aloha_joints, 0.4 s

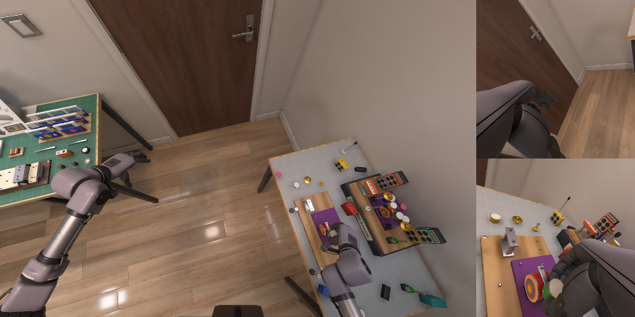R joints -50 19 117 -24 -44 66, 197 -393 895, 0 0 -100, 82 -57 0, 28, tips 14 23 125, 22 66 126, 5 67 125, -12 42 56, -28 39 51. L joints -15 50 120 47 -58 1, 419 392 1031, 0 0 -100, -93 37 0, 96, tips 15 12 123, 26 -105 124, 5 -106 125, -16 -106 122, -40 -102 103. Torso joints 780. Base. Head 0 69. Camera 216 0 1707, 36 0 -93, 0 -100 0
[-0.269, 0.869, 2.096, 0.823, -1.010, 0.013, 1.00, 0.015, 0.012, 0.123, 0.026, -0.105, 0.124, 0.005, -0.106, 0.125, -0.016, -0.106, 0.122, -0.040, -0.102, 0.103, -0.866, 0.332, 2.035, -0.413, -0.765, 1.155, 0.29, 0.014, 0.023, 0.125, 0.022, 0.066, 0.126, 0.005, 0.067, 0.125, -0.012, 0.042, 0.056, -0.028, 0.039, 0.051, 0.780, 0.000, 0.000, 0.000, 0.002, 1.200]

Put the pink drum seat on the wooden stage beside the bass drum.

[-0.269, 0.868, 2.096, 0.823, -1.010, 0.013, 1.00, 0.015, 0.012, 0.123, 0.026, -0.105, 0.124, 0.005, -0.106, 0.125, -0.016, -0.106, 0.122, -0.040, -0.102, 0.103, -0.872, 0.343, 2.090, -0.385, -0.803, 1.120, 0.45, 0.014, 0.018, 0.125, 0.023, 0.076, 0.126, 0.005, 0.076, 0.125, -0.012, 0.040, 0.064, -0.027, 0.038, 0.058, 0.780, 0.000, 0.000, 0.000, 0.002, 1.200]
